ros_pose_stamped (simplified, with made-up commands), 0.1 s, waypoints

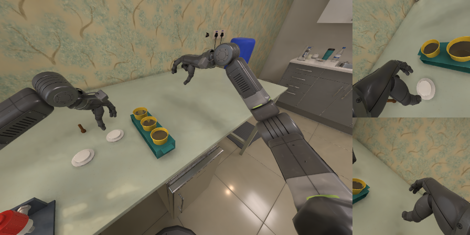R 638 -109 1227, 37 33 -87, 64 58 50, 62, tips 15 9 125, 23 85 126, 6 85 125, -10 40 66, -21 39 60. L 514 226 1095, 0 0 -100, -98 18 0, 69, tips 15 -5 124, 23 -88 125, 6 -88 125, -10 -41 66, -21 -39 59. Base. Head -8 38. Camera 88 -12 1430, 77 -11 -63, -14 -99 0
right_pose: {position: {x: 0.6377, y: -0.1088, z: 1.2268}, orientation: {x: 0.393, y: 0.882, z: 0.236, w: 0.107}}
right_gripper: {position: 0.0617}
right_thumb: {thumb_x: 0.0147, thumb_y: 0.0086, thumb_z: 0.1245}
right_index: {index_x: 0.0234, index_y: 0.0855, index_z: 0.1257}
right_middle: {middle_x: 0.0060, middle_y: 0.0851, middle_z: 0.1255}
right_ring: {ring_x: -0.0097, ring_y: 0.0402, ring_z: 0.0661}
right_little: {little_x: -0.0214, little_y: 0.0393, little_z: 0.0598}
left_pose: {position: {x: 0.5136, y: 0.2259, z: 1.0949}, orientation: {x: 0.641, y: -0.768, z: -0.002, w: 0.001}}
left_gripper: {position: 0.0685}
left_thumb: {thumb_x: 0.0152, thumb_y: -0.0047, thumb_z: 0.1244}
left_index: {index_x: 0.0233, index_y: -0.0882, index_z: 0.1254}
left_middle: {middle_x: 0.0062, middle_y: -0.0884, middle_z: 0.1253}
left_ring: {ring_x: -0.0098, ring_y: -0.0406, ring_z: 0.0659}
left_little: {little_x: -0.0211, little_y: -0.0389, little_z: 0.0595}
base: {forward: 0.0000, left: 0.0000, turn_left: 0.000}
head: {pan: -0.140, tilt: 0.665}

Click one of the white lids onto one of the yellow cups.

right_pose: {position: {x: 0.6376, y: -0.1095, z: 1.2268}, orientation: {x: 0.393, y: 0.882, z: 0.238, w: 0.107}}
right_thumb: {thumb_x: 0.0148, thumb_y: 0.0081, thumb_z: 0.1245}
right_index: {index_x: 0.0235, index_y: 0.0853, index_z: 0.1257}
right_middle: {middle_x: 0.0061, middle_y: 0.0856, middle_z: 0.1254}
right_ring: {ring_x: -0.0098, ring_y: 0.0394, ring_z: 0.0661}
right_little: {little_x: -0.0205, little_y: 0.0393, little_z: 0.0599}
left_pose: {position: {x: 0.5119, y: 0.2265, z: 1.0768}, orientation: {x: 0.622, y: -0.783, z: -0.002, w: 0.002}}
left_gripper: {position: 0.0668}
left_thumb: {thumb_x: 0.0152, thumb_y: -0.0060, thumb_z: 0.1243}
left_index: {index_x: 0.0233, index_y: -0.0853, index_z: 0.1251}
left_middle: {middle_x: 0.0061, middle_y: -0.0876, middle_z: 0.1254}
left_ring: {ring_x: -0.0106, ring_y: -0.0406, ring_z: 0.0657}
left_little: {little_x: -0.0208, little_y: -0.0389, little_z: 0.0595}
base: {forward: 0.0001, left: 0.0005, turn_left: -0.001}
head: {pan: -0.139, tilt: 0.665}
